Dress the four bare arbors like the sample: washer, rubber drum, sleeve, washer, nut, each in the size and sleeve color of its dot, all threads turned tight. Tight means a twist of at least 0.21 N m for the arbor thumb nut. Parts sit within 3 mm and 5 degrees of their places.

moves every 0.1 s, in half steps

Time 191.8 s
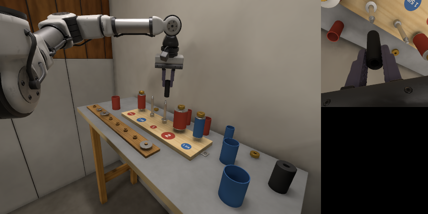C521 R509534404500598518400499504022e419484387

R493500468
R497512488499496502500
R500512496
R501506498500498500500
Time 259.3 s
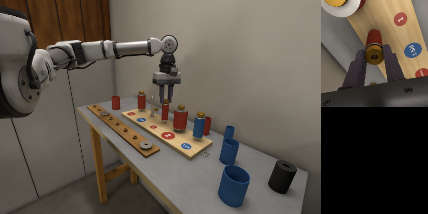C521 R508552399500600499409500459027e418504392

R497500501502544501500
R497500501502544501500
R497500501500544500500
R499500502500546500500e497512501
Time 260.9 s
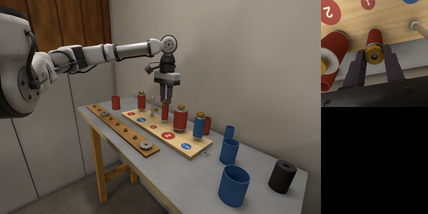C521 R508552399500600499434501575027e419508393

R497500501502516501500
R499500502500514500500
R499500502500514500500
R499500502500516500500
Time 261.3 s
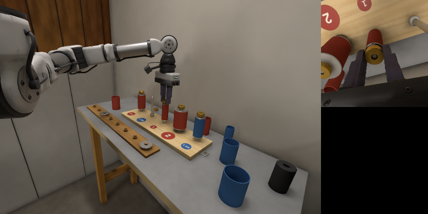C521 R508552399500600499443501582026e419509393

R497500501500526500500
R497500501500538500500
R499500502502544501500
R499500502502544501500
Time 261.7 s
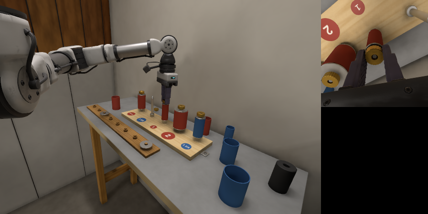C521 R508552399500600499467501594026e419509393

R500500500500490500500
hold
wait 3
R500500500500498500512
hold
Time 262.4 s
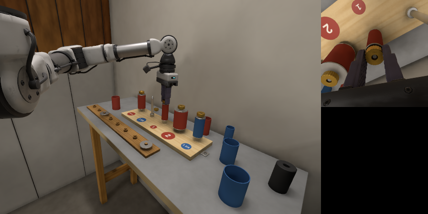C521 R508552399500600499460501592025e419509393

hold
hold
hold
hold
hold
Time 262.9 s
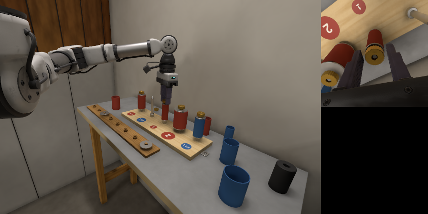C521 R508552399500600499460501591037e419509393

hold
R500490500500496500500
R497476501499492502500
R488464503498482504500e495462496
R475462506496472505500e486446491
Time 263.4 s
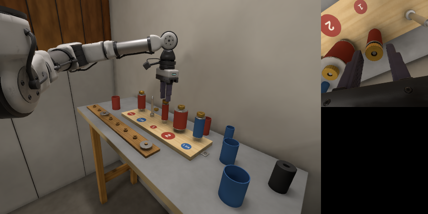C521 R507548400499600499453501588037e419505392

R459476511495466506500e468460489
R449496513495462506523
R445510513495462506500
R444516515495464506500e453488486
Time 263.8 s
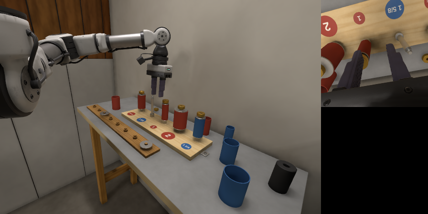C521 R497545402495600494431501573037e411500390

R444518515495464506500e453472482
R445518513496462505500e453482482
R445518513494464504500e459496484
R445518513494464504500e460504485
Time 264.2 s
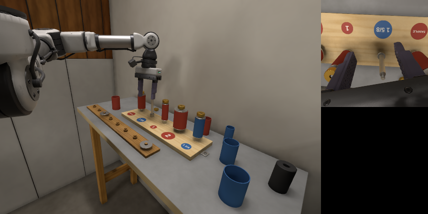C521 R485549405494599489414501552060e401497386

R447516514494462504500
R447516514492462503500
R447518514492464503500
R447518514492464503500
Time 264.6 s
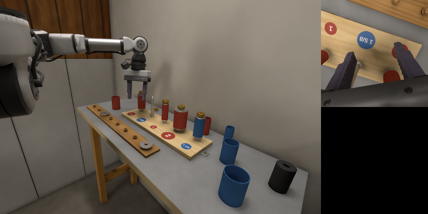C521 R474553408496598482403501526060e393498383

R447518514492464503500
R447516514493464501500
R448518515493464501500
R448518515493462501500
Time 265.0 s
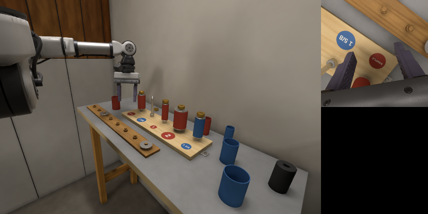C521 R462557411500597476400500499060e384501378

R449518513493462501500
R447516514492464498500
R448516515492464498500
R448518515492464498500
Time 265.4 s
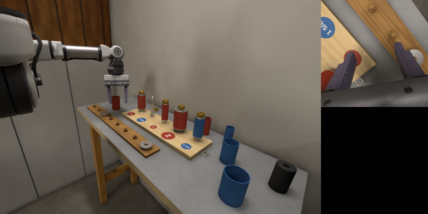C521 R451560414508596472404500472060e376504373

R450518516493464497500
R448516515495462497500
R448516515495462497500
R450518516493464497500
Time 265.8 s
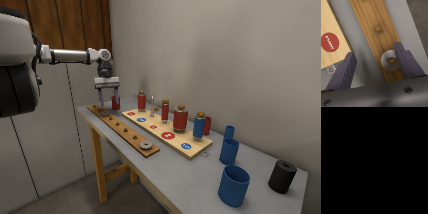C521 R442563417517594471414500449060e369507367

R457522515494468495500
R465524512495472496500
R476522508496478498500
R489516504498486499500
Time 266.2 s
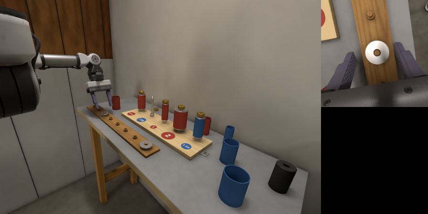C521 R433569420527592472429499430060e364511362

R497508501
hold
hold
R500508500
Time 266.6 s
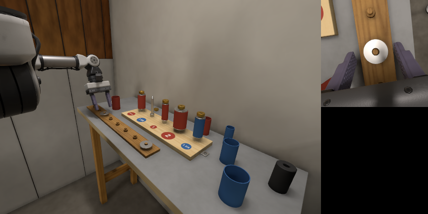C521 R433570420528592472430499428060e364511362

R502518501
R502528501
R500532500
R500526500
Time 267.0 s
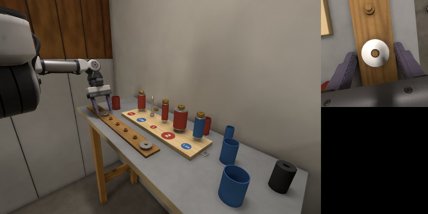C521 R433576420528592472430499428060e364514362

R500518500
R500510500
hold
hold
R500498500500500500479
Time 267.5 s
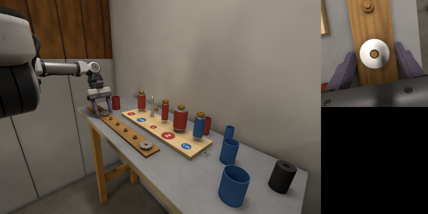C521 R433577420528592472430499428060e364515362

hold
hold
hold
hold
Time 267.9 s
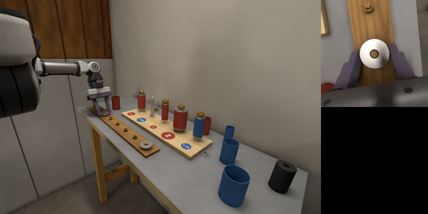C521 R433577420528592472430499428045e364515362

hold
hold
R500500500500500500493
R500500500500500500504
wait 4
R500486500
R502470501500494500500
R513452500500482500500e495470493
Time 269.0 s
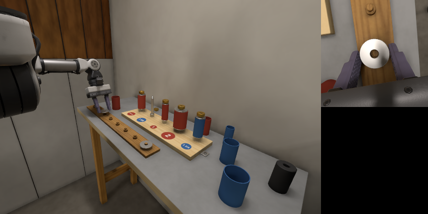C521 R433573420529592473433499426045e364514362

R525442499500470500500e494460490
R541442498500464500500
R553448497500462500500
R562454496501462498500
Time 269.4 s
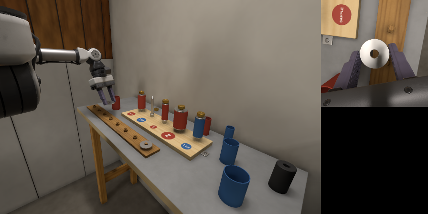C521 R442561420534592482455499411045e364506361

R566460496501462498500
R569466495500462500500
R571468495500460500500
R571472495500460500500
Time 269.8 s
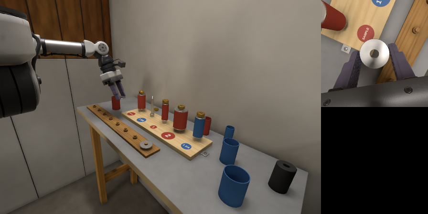C521 R457554419537592493482500402045e366499362

R571474495501462498500
R571476495499462497500
R571474496498462499500
R571474496500460500500
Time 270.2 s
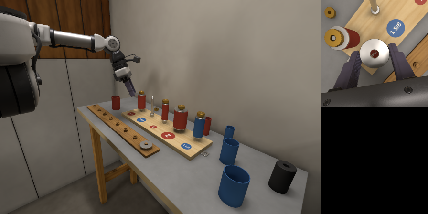C521 R473549418538592503510499401045e373490366

R570474494500460500500e541458520
R570476494500462500500e540486528
R569480495500462500500e542502533
R566492496501464498500e544502532
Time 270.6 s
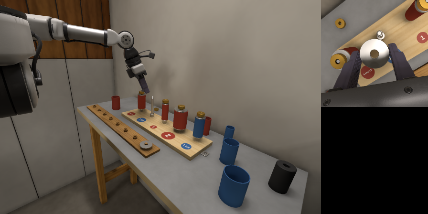C521 R487544417535592514538500407045e382485372

R555504496501468498500e538514532
R535514497500476500500e526516524
R514518498500486500500
R503512499
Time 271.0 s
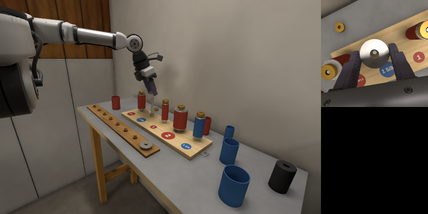C521 R494547416533592520551500414045e388487377

R500504500
hold
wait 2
R499504502
R499510502
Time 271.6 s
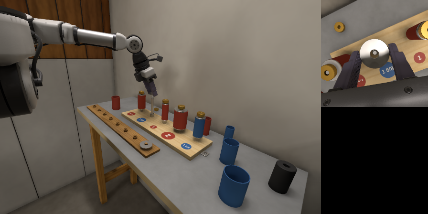C521 R494548416533592520551500414045e388487377

R499512502
R500512500
R500512500
R500512500
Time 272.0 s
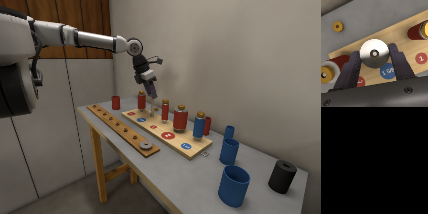C521 R494551417533592520551500414045e388488377

R500512500
R500510500
R500508500
R500506500
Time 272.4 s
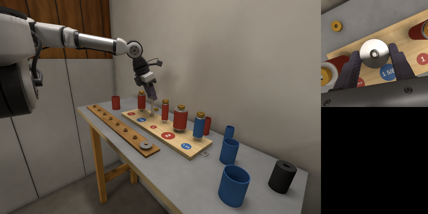C521 R494553417533592520551500414045e388489378

R500506500
R500506500
R500508500
R500508500
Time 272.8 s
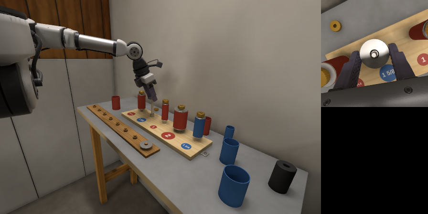C521 R494554417533592520551500414045e388490378

R500506500
hold
R500500500
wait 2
R500512500
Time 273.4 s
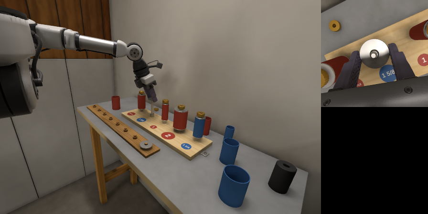C521 R494555416533592520551500414045e388490378

R500528500
R500548500
R500562500
R500564500
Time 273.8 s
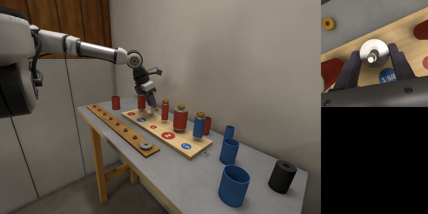C521 R494564416533592520551500414045e388494379

R500554500
R500538500
R500524500
R500512500
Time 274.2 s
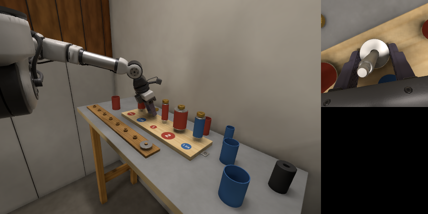C521 R494573416533592520551500414045e389499381

hold
hold
R500500500498500499510
hold
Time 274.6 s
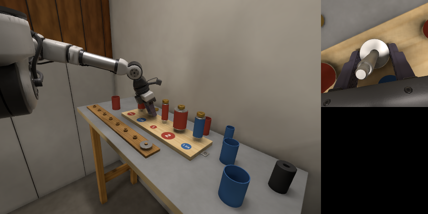C521 R494573416533592519551500414045e389499381

hold
hold
hold
hold
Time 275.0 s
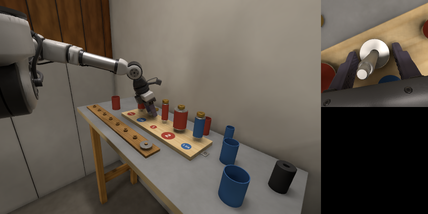C521 R494573416533592519551499414055e389499381

R500486500
R500466500499500502500
R501438498498500504500
R503414495497502505500
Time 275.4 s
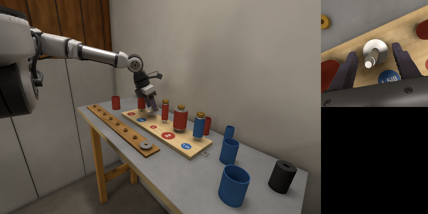C521 R494564416532593518551499414055e389495380

R508400488497502507500
R517400479497502507500
R530414466497504507500
R540434453497504507503e535488515
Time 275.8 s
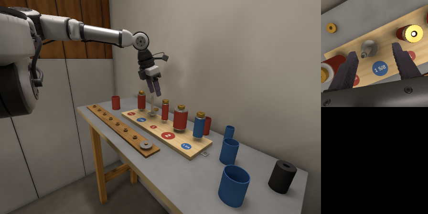C521 R498544411527595515549500413055e393484379

R555466438497502505500e547502523
R565492429496502505500
R570504423495502506500e576500528
R572506419497502507500e580514532
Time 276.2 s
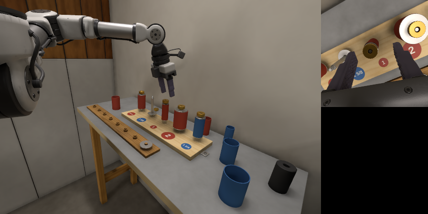C521 R512542395523597512548500412058e405484384

R572506419497502507500e585506526
R572504419497504507500
R572504419497504507500
R570506419497502507500e595508510
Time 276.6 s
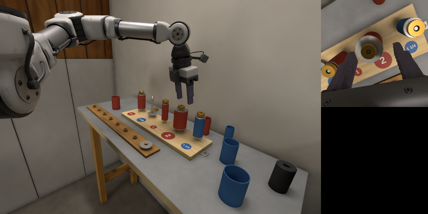C521 R527543378518598510546501411058e425483388

R570506419496502505500e599526510
R571506421496502505500e602516500
R571504421497504507500e603500490
R572504419497504507500e605496480
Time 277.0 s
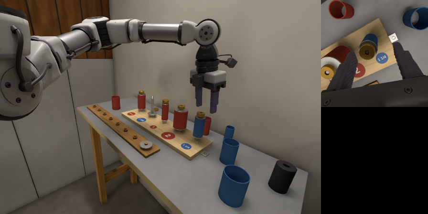C521 R543544361513599507544500410058e447486388

R572504419497502507500e602496474
R570504419497502505500e600502468
R570504419497502505500
R571506421497502507500
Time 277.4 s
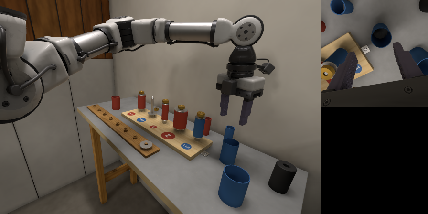C521 R558545344508600505543501410058e469486382

R571506421497504507500
R570510420497504505500
R570516420497502505500
R567526426497502505500
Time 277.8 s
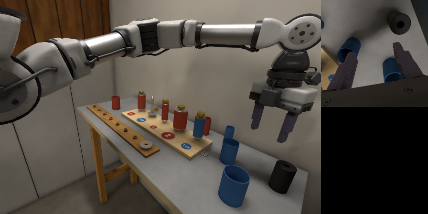C521 R573548327503600502541501409058e489488370

R557540437497502505500
R543552452497502505500
R524546474
R510532489497502501500
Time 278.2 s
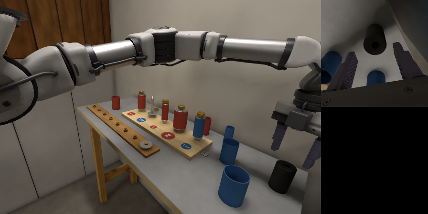C521 R581557318499600501540501408058e501495360

R501514498
R500506500500500500500
hold
hold
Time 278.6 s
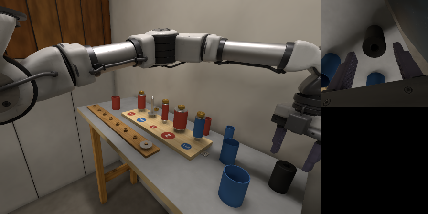C521 R581559318499600500539501408058e501496360

R500512500
R498526499
R498540499
R500544500
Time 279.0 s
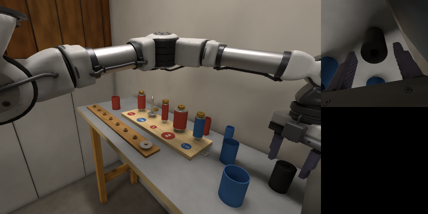C521 R581565318499600500539501408058e501498361

R502538501
R500526500
R500512500
hold
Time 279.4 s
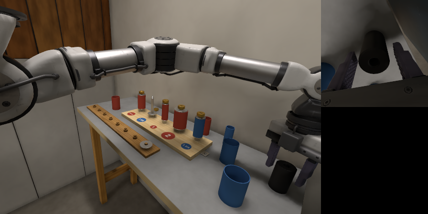C521 R581569318499600500539501408058e502501361

hold
R500498500500500500475
hold
hold
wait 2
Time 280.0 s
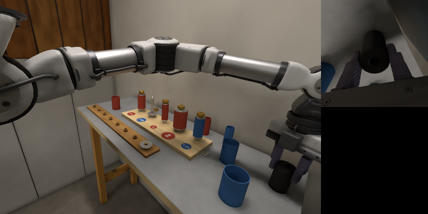C521 R581569318499600500539501408039e502501361

hold
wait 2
R500486500500502500500
R499468502500506500500
R493440510500512500500
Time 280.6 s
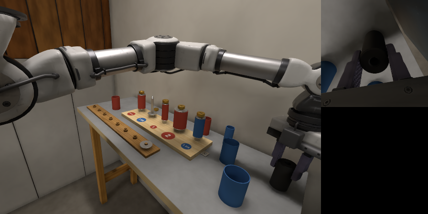C521 R581566318499600500537501407037e501500361

R484418519500518500500
R471410533498522499500
R459416544500524500500
R447428559500524500500
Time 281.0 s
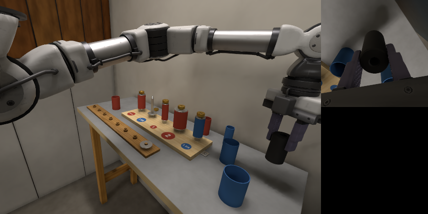C521 R575549325500600500523500403037e494491366

R442440565500524500500
R437452572499524502500
R436460573499524502500
R432468576500524500500
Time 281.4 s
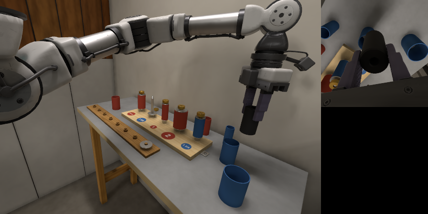C521 R562538339500600500505500400037e479486376

R431474578502524501500
R429478579501524503500
R430482580499524502500
R430488580500524500500
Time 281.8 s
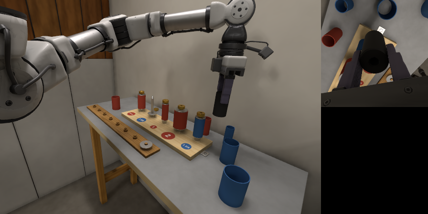C521 R547533356500600500487500401037e461485384

R428490581500524500500
R428494581500524500500e419518525
R428496581499524502500e423520521
R430498580501524503500e424518514
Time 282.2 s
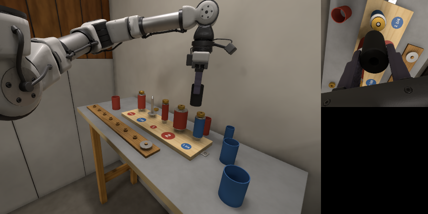C521 R534531371500600500472500404037e443488390

R430498580502524501500
R428498581500524500500
R428500581500524500500e425500499
R430500581502524501500e428486492
